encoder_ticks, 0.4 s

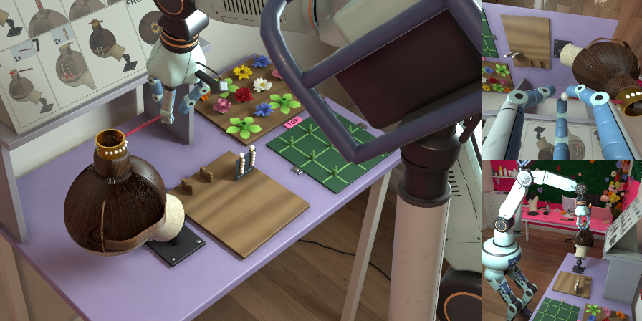R joints -21 16 79 -6 68 -53, 512 180 354, 15 1 -99, 24 97 5, 19, tips 0 -20 146, 14 9 148, -13 8 149. Torso joints 206. Base. Camera -351 687 1158, 58 -45 -68, -57 -82 5
1807,2232,2941,1975,2816,1444,19,0,-20,146,14,9,148,-13,8,149,206,0,0,2048

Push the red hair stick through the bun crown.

1768,2244,2924,1963,2826,1485,16,0,-20,146,12,8,147,-11,8,148,206,0,0,2048
